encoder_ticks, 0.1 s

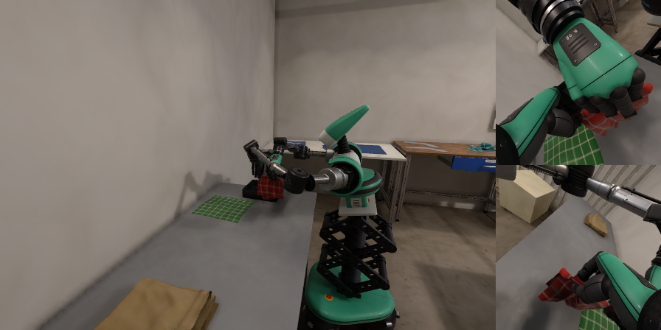R joints 101 4 -67 89 91 -74 -5, 412 196 214, -1 4 -100, 1 100 4, 0, tips 15 40 123, 16 56 125, 3 55 125, -13 52 123, -27 51 109. L joints 115 58 -84 92 125 -83 -50, 513 195 212, 0 2 -100, -4 100 2, 0, tips 12 -47 121, 18 -59 126, 4 -52 123, -12 -50 121, -28 -52 110. Torso joints 166. Base. Camera 42 1440 681, 38 -88 -29, -92 -40 -1
3198,2092,1290,3060,3089,1205,1993,0,15,40,123,16,56,125,3,55,125,-13,52,123,-27,51,109,3357,2706,1095,3094,3467,1100,1479,0,12,-47,121,18,-59,126,4,-52,123,-12,-50,121,-28,-52,110,166,0,0,2048

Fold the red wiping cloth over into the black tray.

3199,2092,1290,3061,3089,1205,1994,0,19,69,108,20,37,117,4,47,121,-12,50,122,-27,51,109,3357,2708,1095,3096,3467,1101,1479,0,19,-70,109,19,-37,117,5,-47,121,-13,-50,121,-28,-52,110,166,0,0,2048
